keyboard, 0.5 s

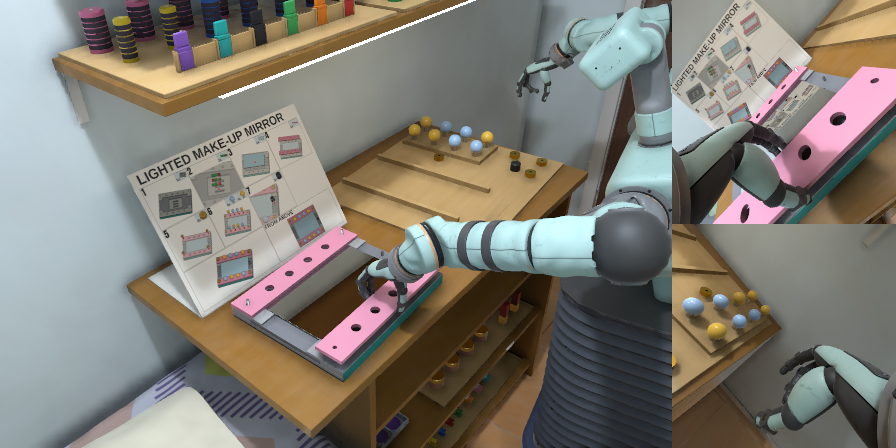R 519 616 1516, -1 100 0, -79 0 61, 34, tips 15 6 105, 18 73 105, 4 32 88. L 55 702 786, 0 100 0, 77 0 -64, 53, tips 13 -6 104, 18 -71 105, 3 -72 105. Base. Camera 754, -3 56 83, 100 5 0

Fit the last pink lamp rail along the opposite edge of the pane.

L> f15 x15
